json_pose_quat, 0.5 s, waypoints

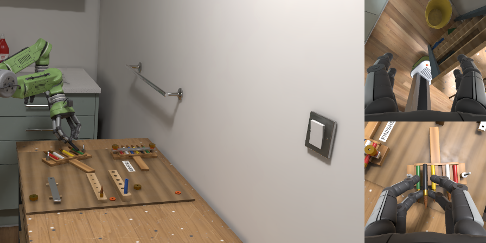R 499 75 79, 22 -50 -84, -91 -41 0, 20, tips 18 -18 146, 18 18 147, -18 11 146, -18 -11 146. L 422 440 125, 0 0 -100, 68 -73 0, 126, tips 18 74 147, 18 -74 147, -18 -74 147, -18 74 147. Base. Camera 226 -1740 701, 37 89 -27, 93 -36 9
{"right": {"position": [0.499, 0.075, 0.079], "rotation": [0.154, 0.803, -0.523, 0.239], "gripper": 0.020, "thumb": [0.018, -0.018, 0.146], "index": [0.018, 0.018, 0.147], "middle": [-0.018, 0.011, 0.146], "ring": [-0.018, -0.011, 0.146]}, "left": {"position": [0.422, 0.440, 0.125], "rotation": [0.000, 0.930, 0.367, 0.000], "gripper": 0.126, "thumb": [0.018, 0.074, 0.147], "index": [0.018, -0.074, 0.147], "middle": [-0.018, -0.074, 0.147], "ring": [-0.018, 0.074, 0.147]}, "base": [0.000, 0.000, 0.000]}

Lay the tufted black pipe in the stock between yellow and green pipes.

{"right": {"position": [0.500, 0.074, 0.068], "rotation": [0.149, 0.807, -0.522, 0.234], "thumb": [0.019, -0.018, 0.147], "middle": [-0.018, -0.006, 0.139], "ring": [-0.018, 0.007, 0.138]}}
